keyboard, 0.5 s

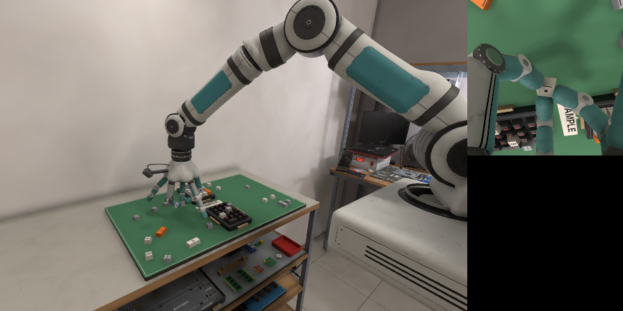R -146 361 682, 0 100 0, 44 0 90, 15, tips 0 -15 133, 103 -34 137, 9 12 133, -9 12 133, -104 -34 136. Base. Camera 415, 1 27 96, 100 -4 0

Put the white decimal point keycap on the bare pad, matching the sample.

> d87 r5 s12 q53 x4 little 2 1 1
